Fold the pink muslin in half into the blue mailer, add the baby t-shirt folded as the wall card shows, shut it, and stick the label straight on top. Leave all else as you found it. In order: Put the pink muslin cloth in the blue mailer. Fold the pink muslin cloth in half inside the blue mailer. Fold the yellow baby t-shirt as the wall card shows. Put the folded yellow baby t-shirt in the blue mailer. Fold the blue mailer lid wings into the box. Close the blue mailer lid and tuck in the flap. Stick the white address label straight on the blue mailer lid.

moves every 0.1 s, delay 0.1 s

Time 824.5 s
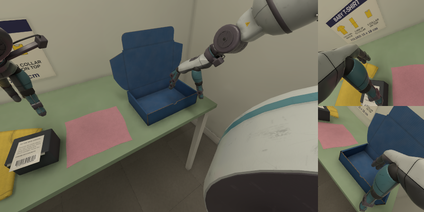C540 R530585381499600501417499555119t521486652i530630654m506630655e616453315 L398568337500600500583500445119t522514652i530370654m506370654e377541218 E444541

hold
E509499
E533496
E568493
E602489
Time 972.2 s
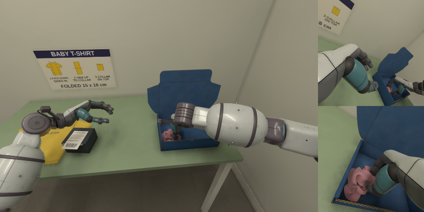C534 R523638386500600500507500600017t522537653i530576655m505573655e626574310 L440599377594534505502509400050t522477653i530407655m506407655e384633245 E495535

Rt500505500i500495500m500494500
Rt499505500i500495500m500494500
Rt499505500i500495500m500494500
Rt500505500i500494500m500494500
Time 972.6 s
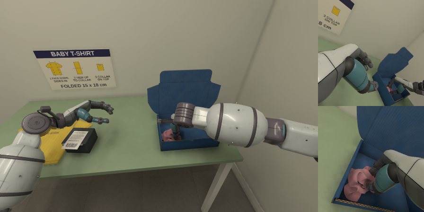C534 R523638386500600500507500600004t521543654i530570655m505565655e626574310 L440599377594534505502509400050t522477653i530407655m506407655e384633245 E495535

Rt500506499i500494499
Rt500507499i500493499
Rt501508498i500495498m501496498
Rt502520493i499488495m501492495
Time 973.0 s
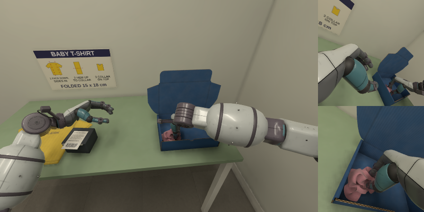C534 R523638386500600500507500600000t521544654i530566656m505563656e626574310 L440599377594534505502509400050t522477653i530407655m506407655e384633245 E495535

Rt503531488i499481491m502489493
Rt504534486i499478491m502487493
hold
hold
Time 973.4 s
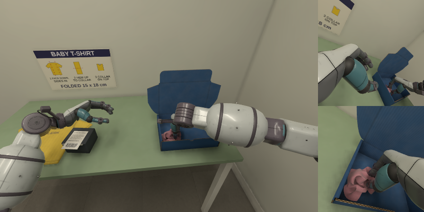C534 R523638386500600500507500600000t521545654i528565655m508563656e626574310 L440599377594534505502509400050t522477653i530407655m506407655e384633245 E495535

Ri501479490
Rm498487493
hold
hold
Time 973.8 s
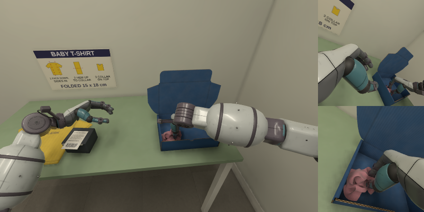C534 R523638386500600500507500600000t523545654i533564655m506563656e626574310 L440599377594534505502509400050t522477653i530407655m506407655e384633245 E495535

hold
Ri495481491
hold
Ri496480491
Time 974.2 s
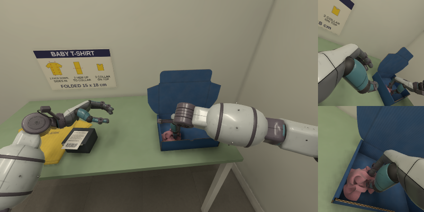C534 R523638386500600500507500600000t521545654i530565655m504562656e626574310 L440599377594534505502509400050t522477653i530407655m506407655e384633245 E495535

hold
hold
Ri493482491
Ri491484492
